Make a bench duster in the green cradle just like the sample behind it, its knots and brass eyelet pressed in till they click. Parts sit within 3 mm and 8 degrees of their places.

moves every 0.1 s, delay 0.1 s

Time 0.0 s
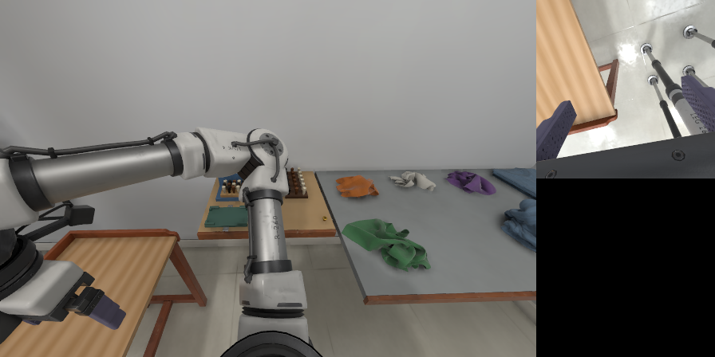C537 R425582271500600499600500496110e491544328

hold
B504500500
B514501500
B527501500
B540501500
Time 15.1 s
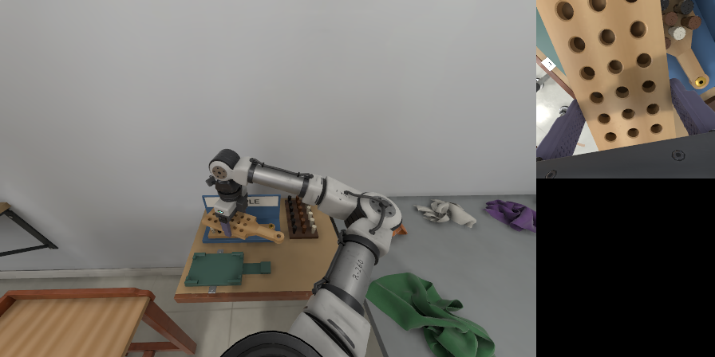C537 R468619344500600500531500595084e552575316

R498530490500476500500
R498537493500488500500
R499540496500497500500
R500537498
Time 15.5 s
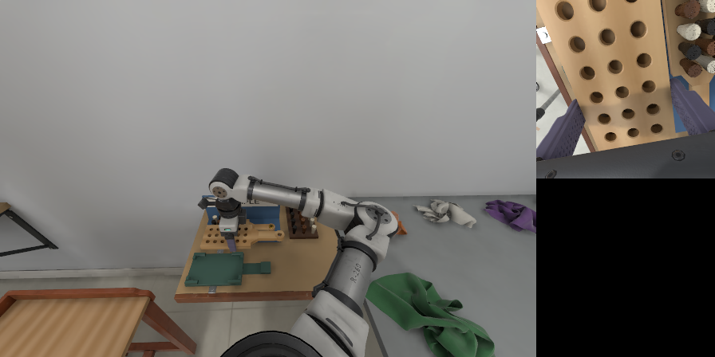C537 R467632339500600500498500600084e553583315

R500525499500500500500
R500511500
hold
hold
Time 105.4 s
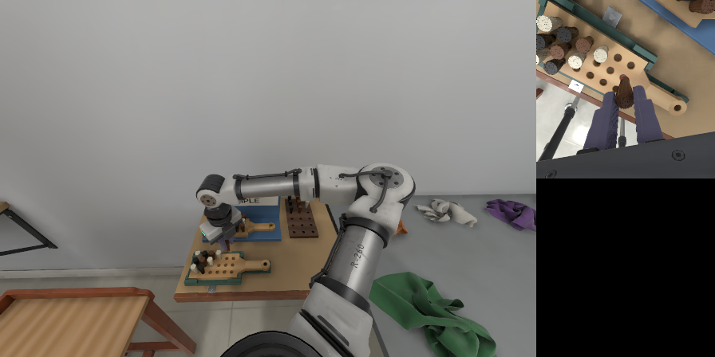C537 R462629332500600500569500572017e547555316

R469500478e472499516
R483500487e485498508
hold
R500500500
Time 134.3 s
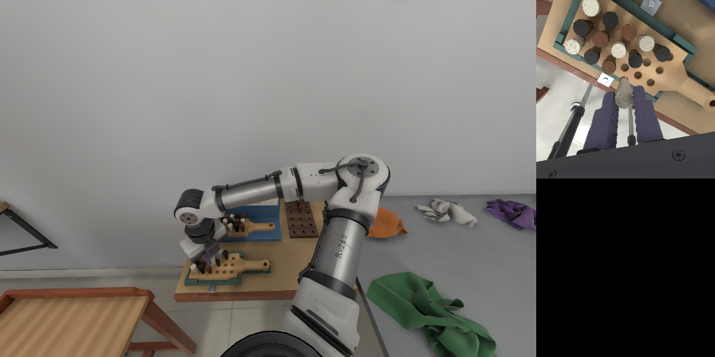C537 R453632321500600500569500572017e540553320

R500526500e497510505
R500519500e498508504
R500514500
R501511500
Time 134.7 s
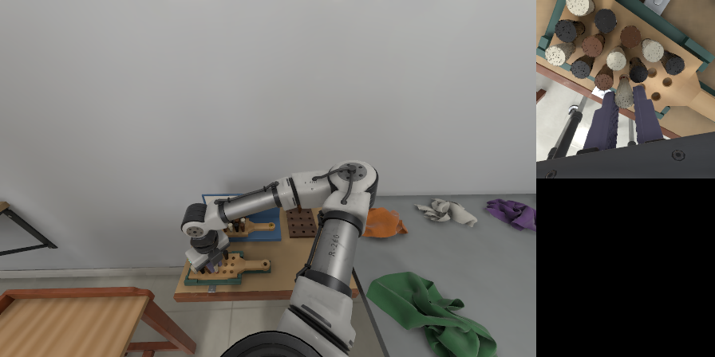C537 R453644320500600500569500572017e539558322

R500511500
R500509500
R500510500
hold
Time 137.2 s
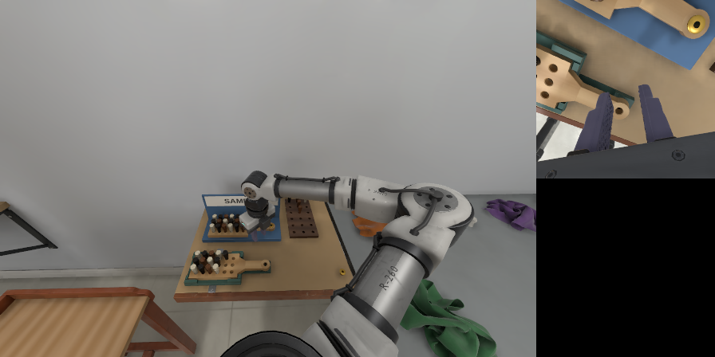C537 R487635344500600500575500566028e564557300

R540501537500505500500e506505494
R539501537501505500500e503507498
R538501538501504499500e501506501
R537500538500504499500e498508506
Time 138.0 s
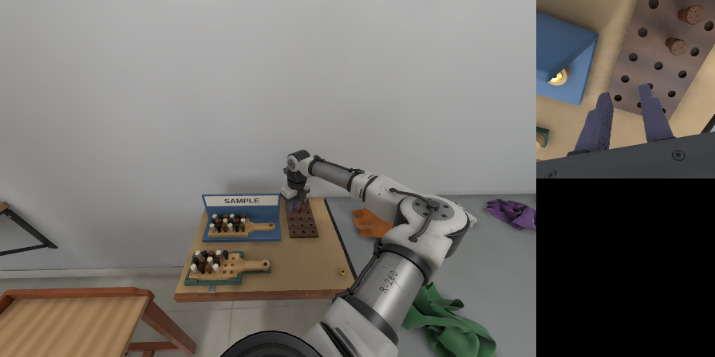C537 R522636379499600500584501555028e565563301

R520516526500502499500
R510523514501501499500
R503517505
R500506501
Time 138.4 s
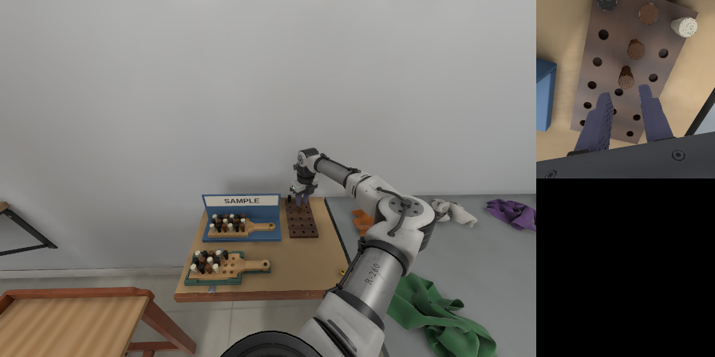C537 R532642391500600499585501552028e561569307

R499501500
hold
R499501500
R499505500
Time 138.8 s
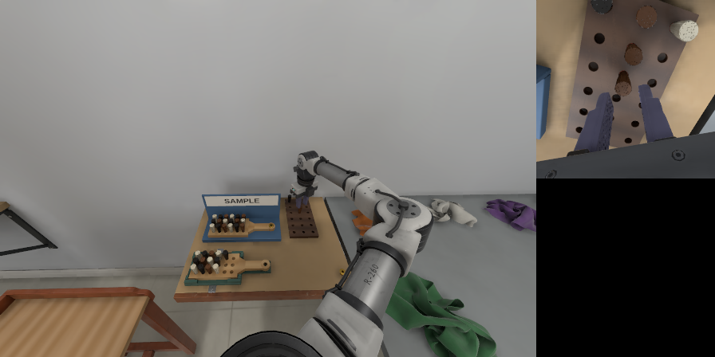C537 R532644392500600500585500552028e561570307

R499510500
R500513500
R500512500
R500509500
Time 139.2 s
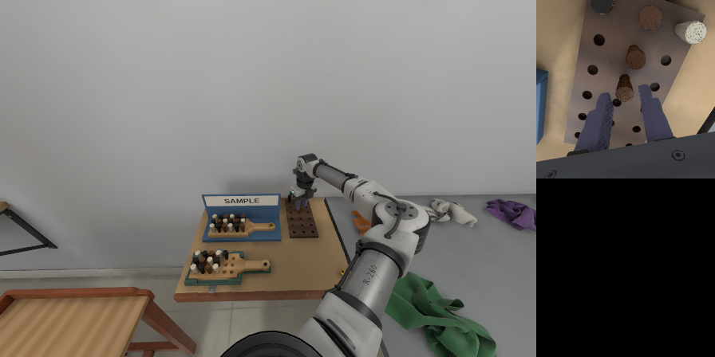C537 R532647391500600500585500552028e561572308

R500505500
hold
hold
R500500500500500500472
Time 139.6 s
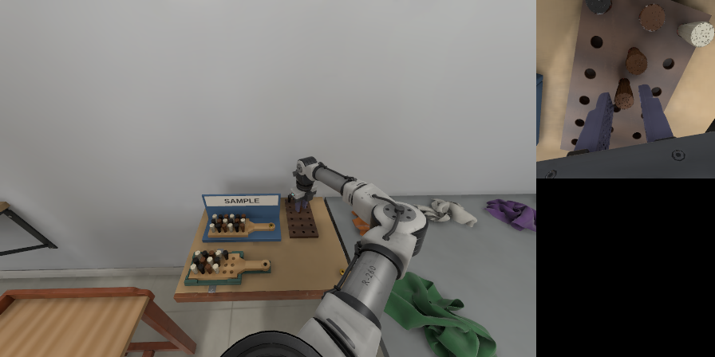C537 R532650391500600500585500552028e561574308

hold
hold
hold
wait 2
R500491500e499493501
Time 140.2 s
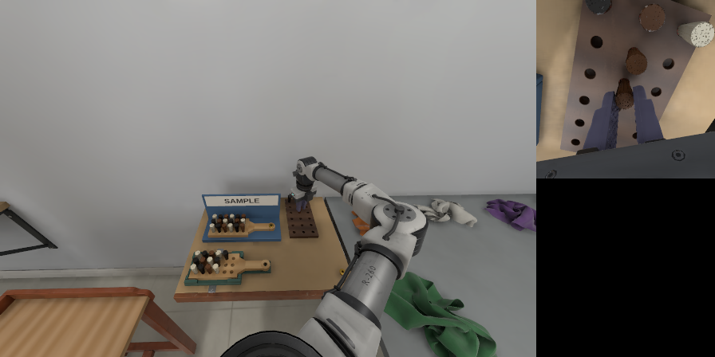C537 R532650391500600500585500552017e561574308

R499476500e500485498
R498463499e500479497
R498457498e500477496
R491461491e502479493
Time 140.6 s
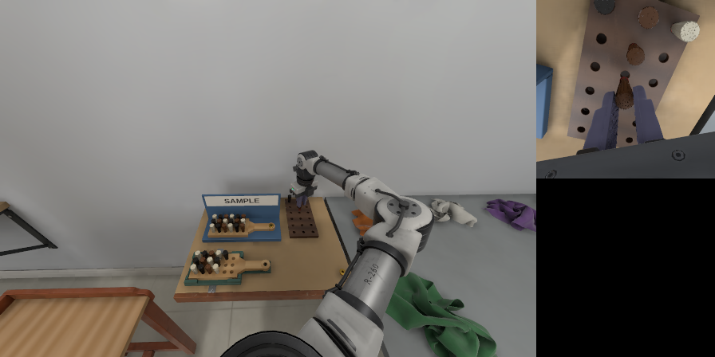C537 R531643391500600500585500552017e561568307

R478472480500499500500e504481491
R468484472500497500500e505484490
R463494468499495500500e505488490
R461500466499495500500e504493493
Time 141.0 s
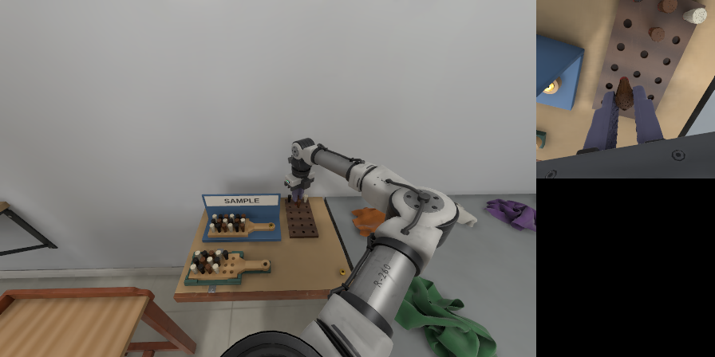C537 R523628384500600501584499554017e563560303

R460502466500495500500e503494494
R460501466500495501500e500493497
R460501465499495501500
R460501465499494500500
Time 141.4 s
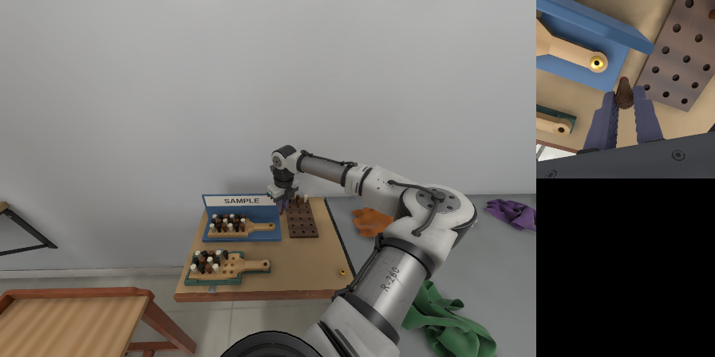C537 R506628369500600501580499560017e564556301

R460502466500494500500
R460501466500495501500e491494507
R461501466499495501500e489493509
R461501466499495500500e487494512
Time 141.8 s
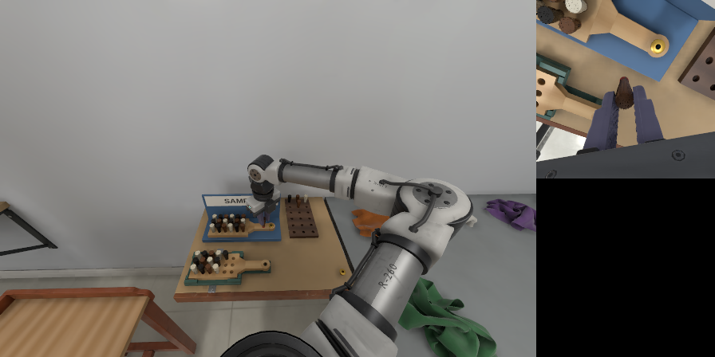C537 R489629354500600501575499567017e562554302

R461501466500495500500e484495514
R460501466500496500500e482496516
R460501466500497501500e479495517
R463501469
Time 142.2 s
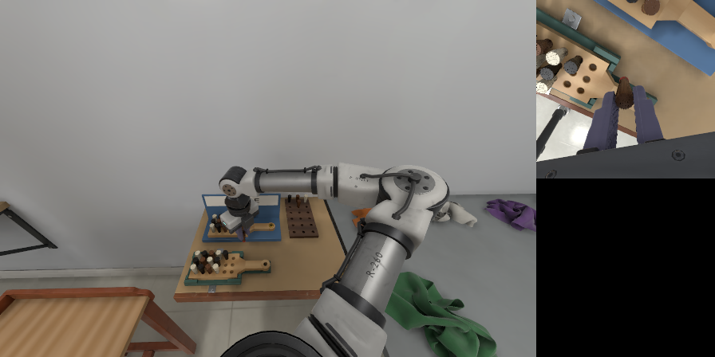C537 R472629338501600500570499572017e555551308

R469500473
R479500482e487508513
R491500492e496509507
hold
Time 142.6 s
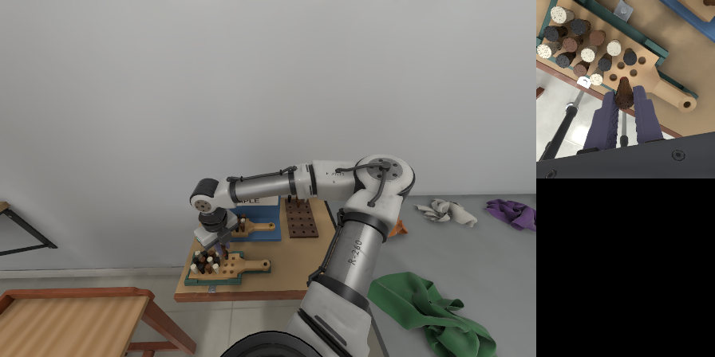C537 R459629327500600501569500573017e547551315

hold
hold
R501516501
R501530501
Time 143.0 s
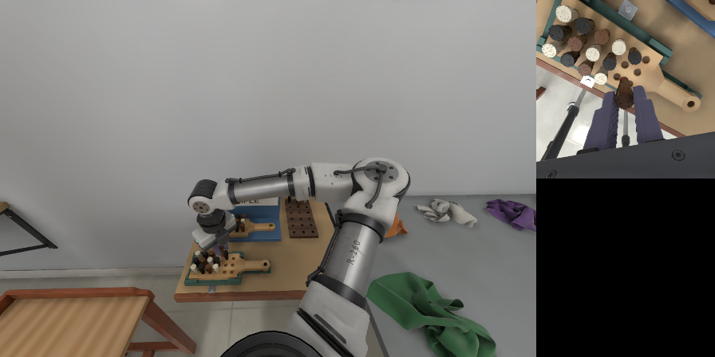C537 R459629327500600500569500573017e547552316

R500532500
R500526500e497511505
R500519500
R501514501
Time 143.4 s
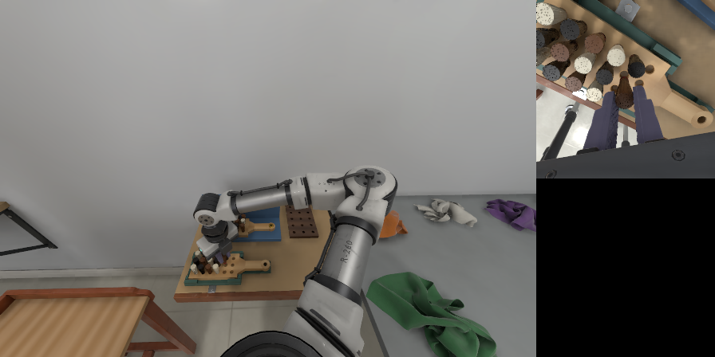C537 R459641327500600500569500573017e546558318

R500512500
R500511500
R500510500
R501509500
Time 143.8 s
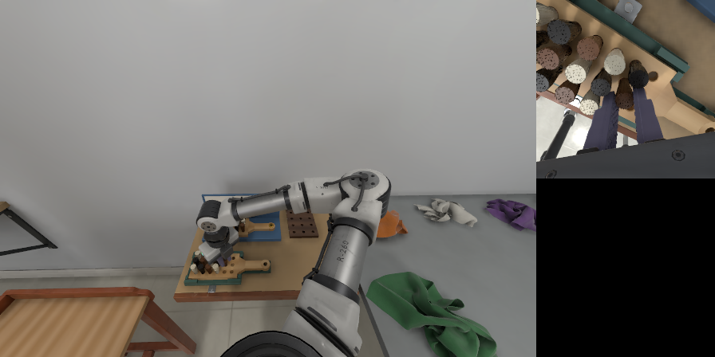C537 R459646327499600500569500573017e545561319

R501510500
hold
hold
R501504500
R501500500499500499510
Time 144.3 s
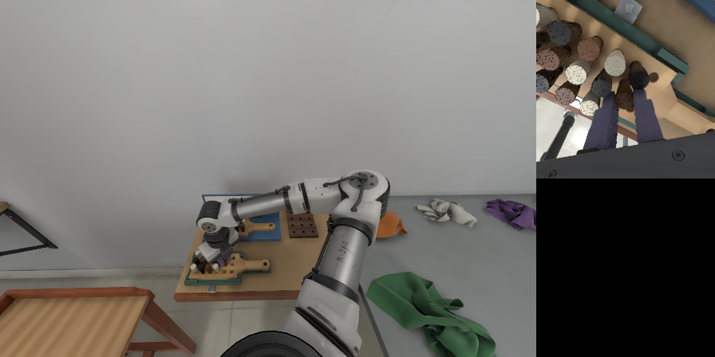C537 R459647327499600501569500573017e545562320

R501499500499500499507
hold
hold
hold
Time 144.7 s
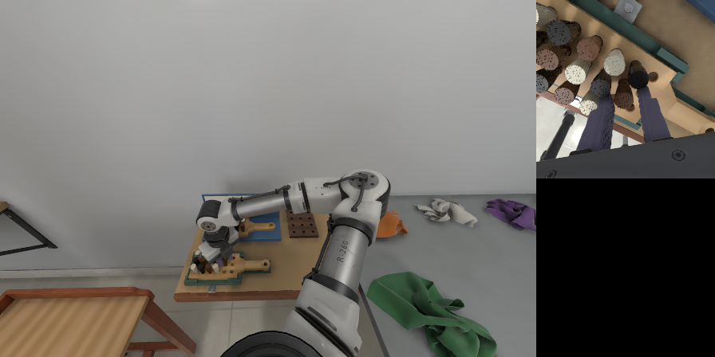C537 R459646327500600500569500573025e545562319

hold
R500498500
R500487500e501489497
R500475500
R501472500
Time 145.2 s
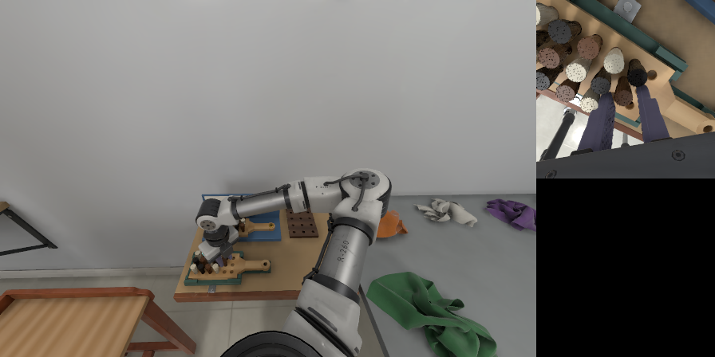C537 R459644327500600500569500573024e545560319

R505476502500500500504
R519487511
R535496519e527498478
R544501524500502500500e530500474
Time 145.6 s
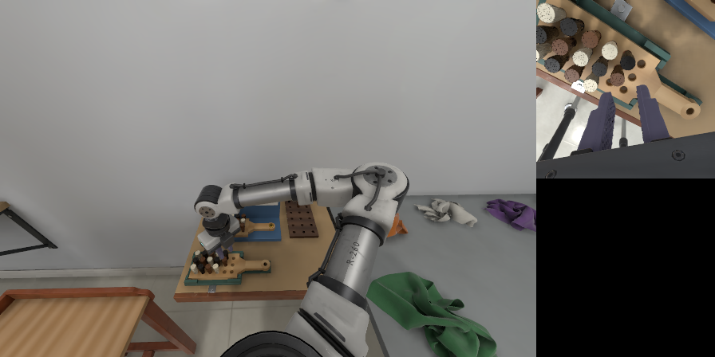C537 R463634329500600500569500573024e549555315

R546501526500503500500e529502473
R545501528500504500500e524504476
R545501530500504500500e519503479
R544501532500504499500
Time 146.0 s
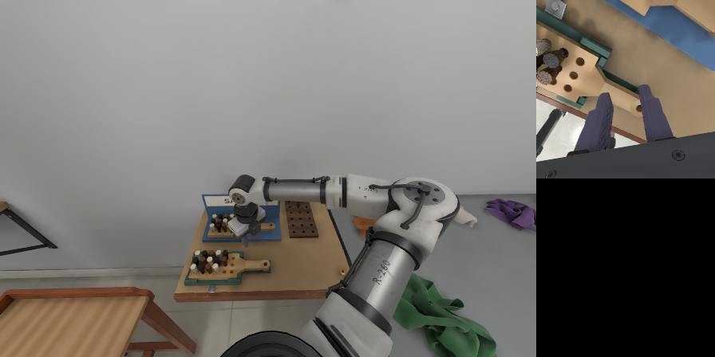C537 R481635340499600500572500570028e562556303

R542501533500505499500
R540501535500505500500
R538501537500505500500e504506497
R537501538500505500500e500503501
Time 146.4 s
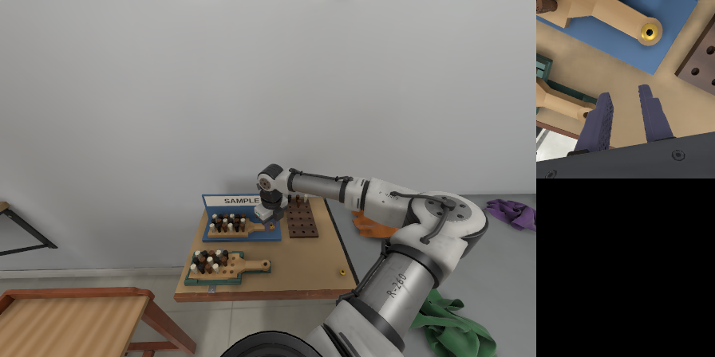C537 R500635355499600500576501565028e567559298

R535501540501504499500
R533501541501504499500
R531501543500505500500
R529501544500505500500e488509517
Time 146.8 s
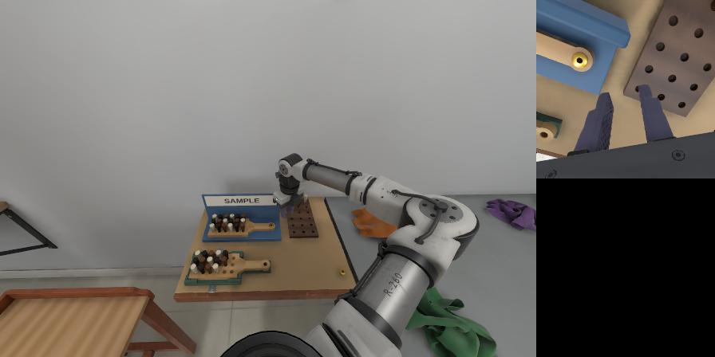C537 R515636372500600500580500560028e566562300

R527501545501504500500e484506520
R525502546501504500500
R522506544501504499500
R514516530
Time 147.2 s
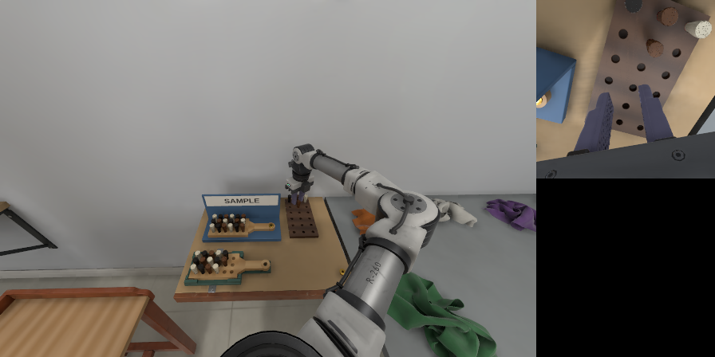C537 R526636389499600499584501555028e560566308

R506523515
R501517506
hold
R499501500
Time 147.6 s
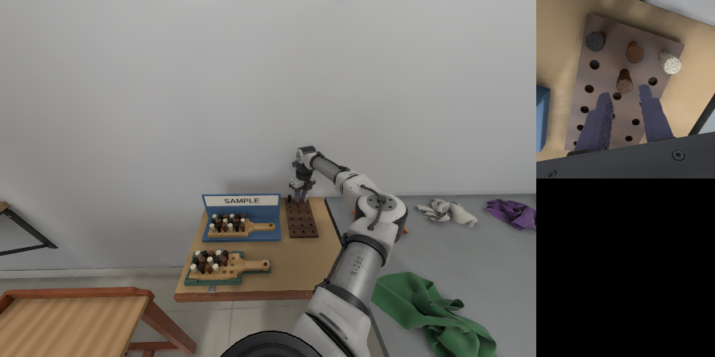C537 R532644400500600500585500552028e555573314

hold
hold
hold
R500505500
R500510500e499502501
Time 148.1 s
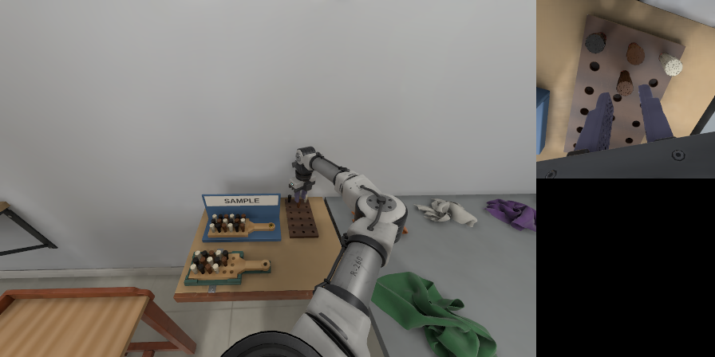C537 R531644400500600500585500553028e555573314

R500513501e498503502
R500512501
R500509500
R500505500
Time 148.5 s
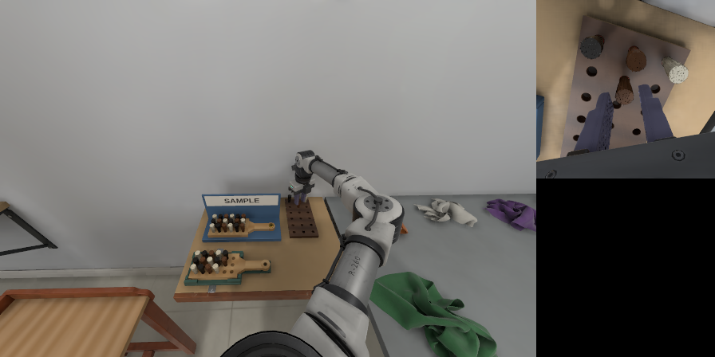C537 R531649400500600500585500553028e554574314

hold
hold
R500500500500500500472
hold
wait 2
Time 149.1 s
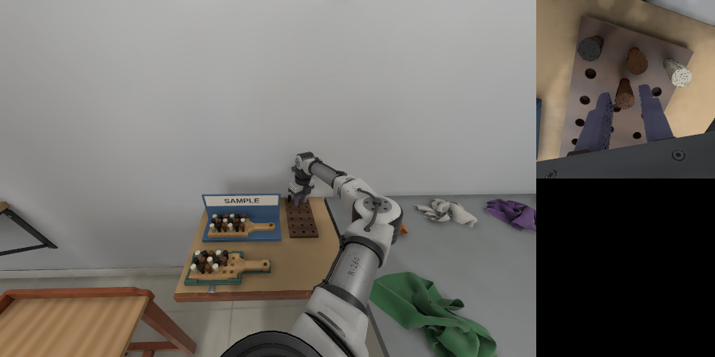C537 R531650401500600500585500553028e554575314

hold
hold
R500497500
R500483500
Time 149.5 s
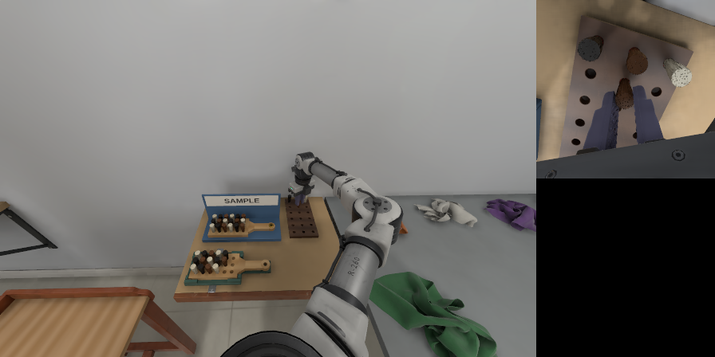C537 R531650401500600500585500553017e554575314

R500466499
R498453496500499500500e502473495
R495450491500498500500
R490458478500497500500
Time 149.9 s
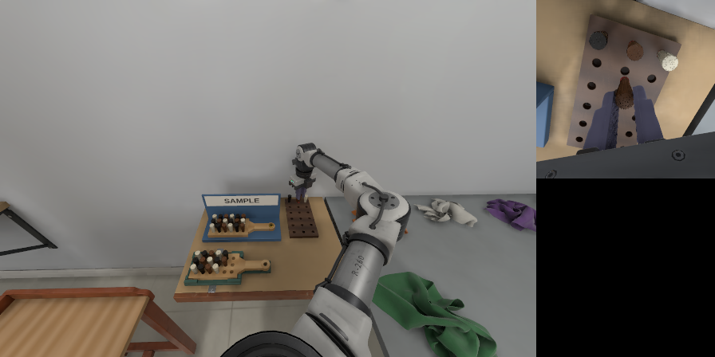C537 R531637400500600500585500553017e555569313

R484472464499496500500
R479486456499495501500e520483474
R475496453499495501500e518486475
R472501453499495500500e515489478
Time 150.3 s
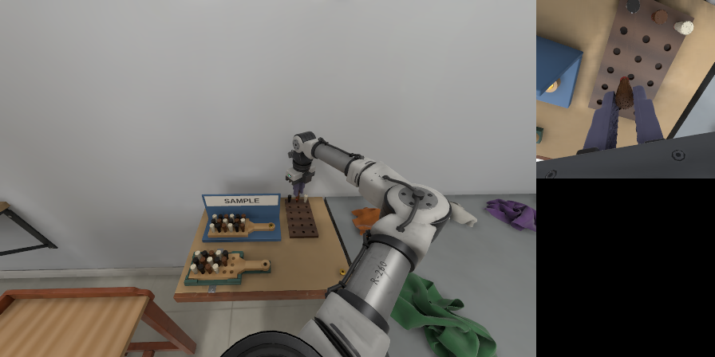C537 R525624386500600501582499558017e562559304

R469502455499496500500e510490483
R466501457499496500500
R463501459500496501500
R460501461500496501500
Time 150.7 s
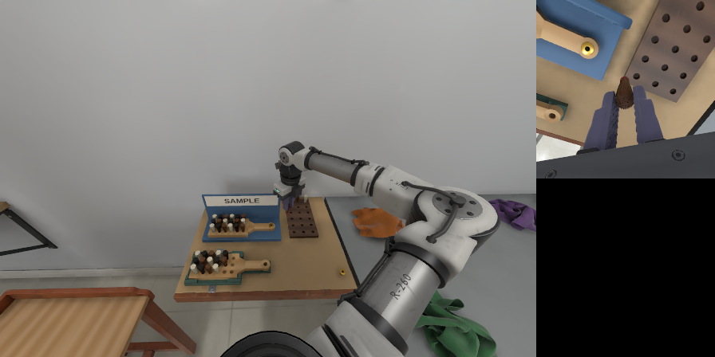C537 R512624367501600500578499563017e567554296

R458501463499496500500e495492503
R456501465499495500500e491491508
R455501468499495501500e488492512
R454500470500496501500
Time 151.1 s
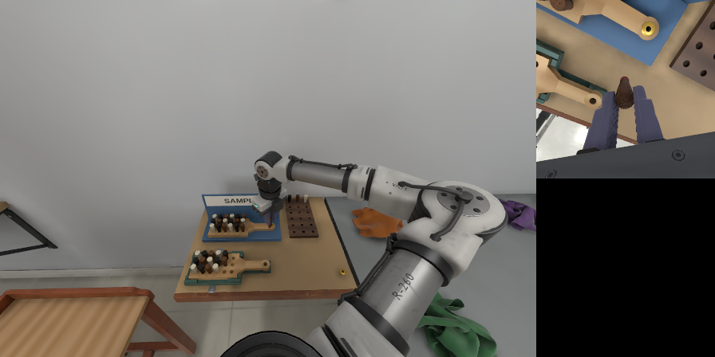C537 R497624352501600501574499567017e565551297

R452500471500497500500e483507524
R451500474500497500500e480515529
R454503477e477509528
R468510484e480505521
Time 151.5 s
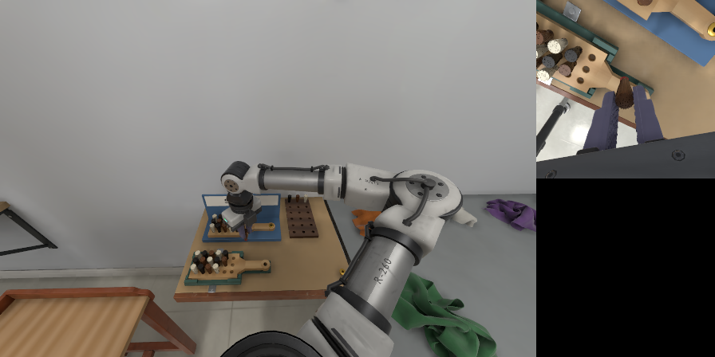C537 R477624339501600500570499571017e557553306

R483517492500499501500e487507513
R493513497
hold
hold
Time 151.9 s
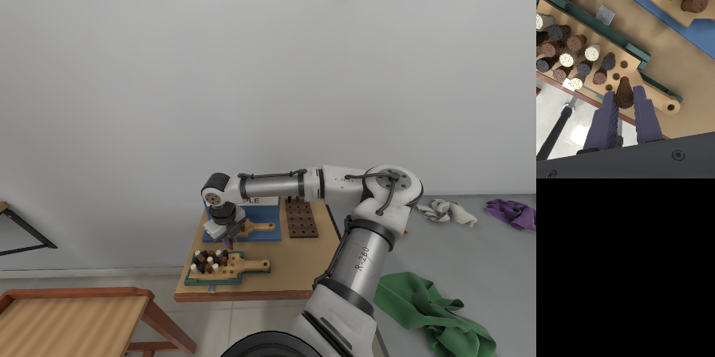C537 R465629333500600500569500573017e551555313

hold
R500516500
R500530500
R499532500
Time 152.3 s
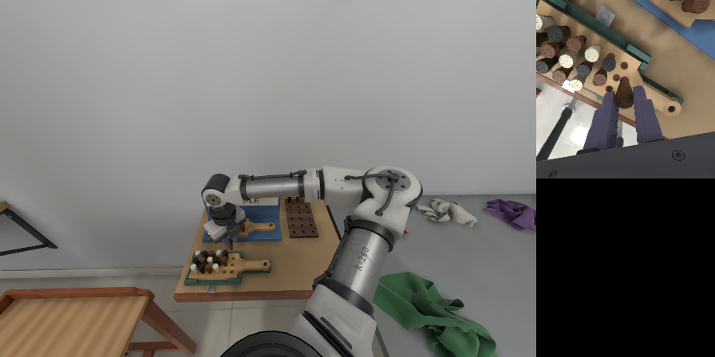C537 R465630333500600501569500573017e551557313

R500526500e496509505
R500519500e496507504
R501514501e497508503
R500512500e499506502
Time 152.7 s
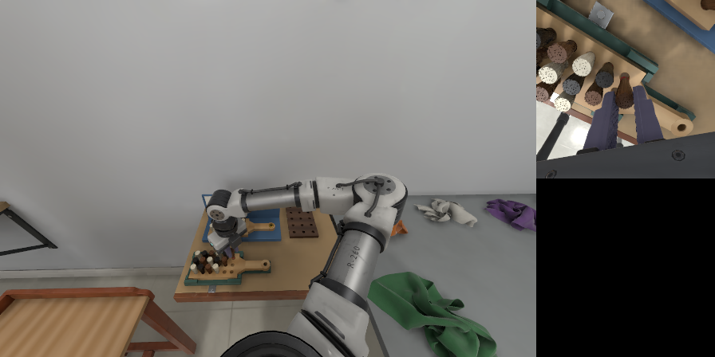C537 R464643333500600500569500573017e550562316

R500511500
R500509500
R500510500
hold
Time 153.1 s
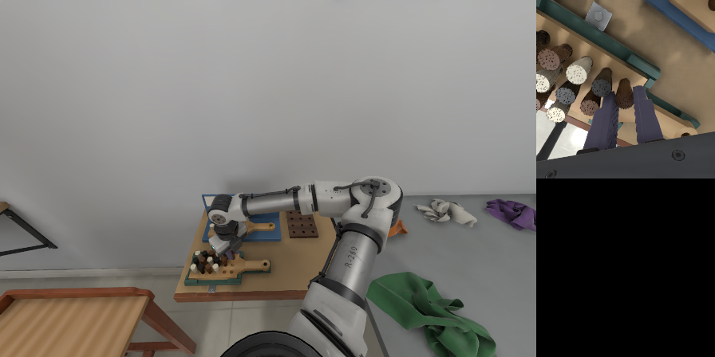C537 R464647333499600500569500573017e550564316

hold
R501505499499500499500
R501501499499500499510
R501500499499500499507
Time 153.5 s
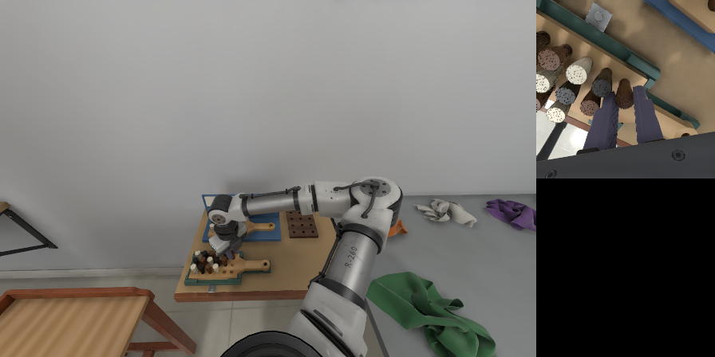C537 R464647333499600501569500573017e550564317

hold
hold
R500498500500500500500
R500487500
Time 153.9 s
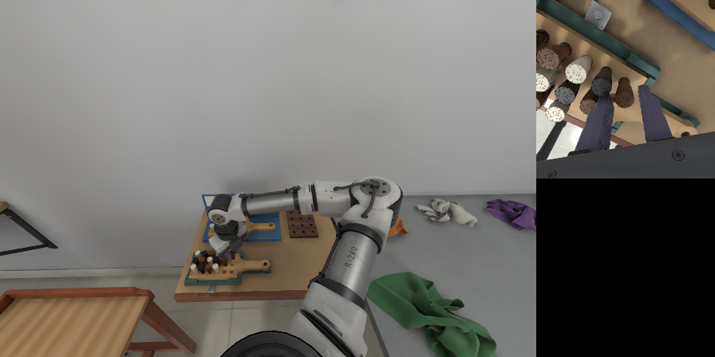C537 R464646333500600500569500573027e550564316

R500475500
R501472501
R502473502e502484494
R502465503e502480492
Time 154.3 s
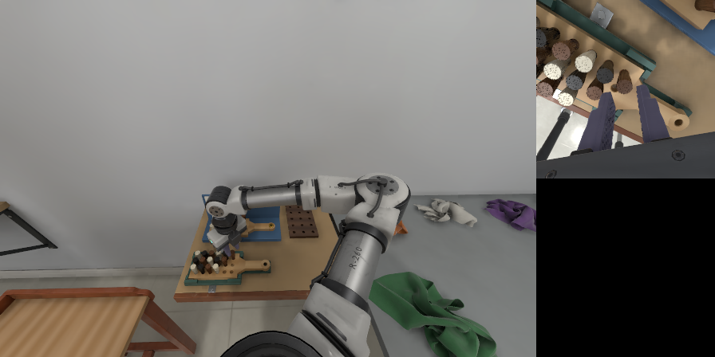C537 R465639333500600500569500573024e551560315

R503456505e504479490
R509454512500502500500e508482487
R517458521500503501504e510485485
R525469532500503501500e511492486
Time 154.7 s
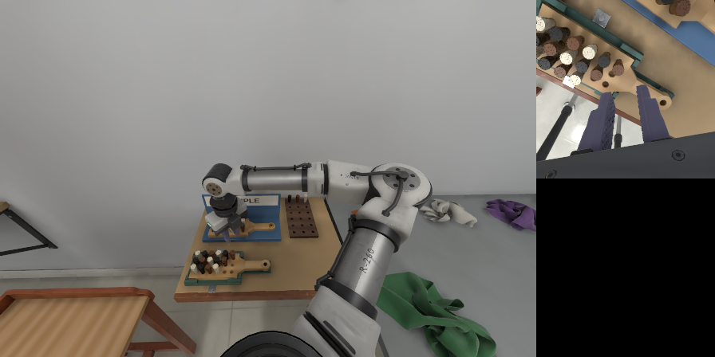C537 R466623335500600500569500573024e553552310

R530481539501504501500e511500489
R532492543501504501500e509505493
R534498544501504500500e507506496
R534500544501504500500e504508500
